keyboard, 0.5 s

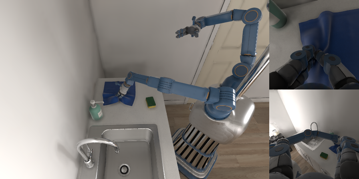R 366 505 981, -66 7 -75, -71 28 65, 115, tips 0 -72 116, 15 70 117, -15 70 117. L -136 948 808, -56 82 -13, -1 15 99, 0, tips 0 10 117, 15 -7 119, -15 -10 121. Camera 1919, 0 74 67, 100 0 0

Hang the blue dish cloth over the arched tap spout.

L> d11 r107 s28 i6 j2 thumb 0 -8 -5 index 0 4 -2 middle 0 4 -2
